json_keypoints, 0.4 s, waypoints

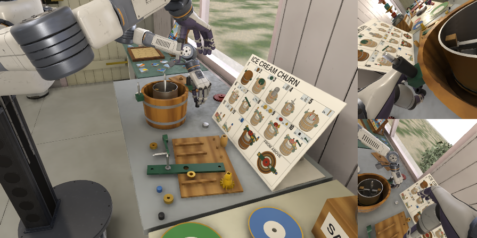R 600 -170 1112, 0 0 -100, 80 60 0, 96, tips 15 -12 123, 21 106 124, 4 106 125, -13 107 122, -28 104 102. L 690 49 824, 0 0 -100, -38 93 0, 11, tips 15 -33 124, 24 -60 125, 7 -59 126, -10 -41 64, -21 -39 58. Base. Camera 431 -895 1341, 15 83 -53, 98 -18 0
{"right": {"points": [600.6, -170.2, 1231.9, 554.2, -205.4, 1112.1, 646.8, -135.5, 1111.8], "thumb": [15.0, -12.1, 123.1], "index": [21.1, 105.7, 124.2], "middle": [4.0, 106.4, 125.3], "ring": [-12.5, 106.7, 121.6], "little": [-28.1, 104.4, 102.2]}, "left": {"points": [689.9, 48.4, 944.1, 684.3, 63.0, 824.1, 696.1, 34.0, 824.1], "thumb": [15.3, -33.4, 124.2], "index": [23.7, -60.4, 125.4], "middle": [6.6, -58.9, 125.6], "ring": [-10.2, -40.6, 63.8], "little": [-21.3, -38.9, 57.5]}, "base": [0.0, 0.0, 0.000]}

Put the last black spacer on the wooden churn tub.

{"right": {"points": [600.5, -170.3, 1232.0, 554.1, -205.5, 1112.1, 646.7, -135.6, 1111.9], "thumb": [14.9, -12.0, 123.1], "index": [21.1, 105.6, 124.3], "ring": [-12.6, 106.7, 121.6]}, "left": {"points": [699.3, 51.2, 1054.0, 695.7, 60.6, 934.0, 703.2, 42.1, 934.0], "thumb": [15.9, -41.0, 122.2], "index": [22.7, -56.7, 124.6], "middle": [6.4, -54.7, 123.9], "ring": [-10.1, -40.6, 59.5], "little": [-20.2, -40.0, 54.7]}}
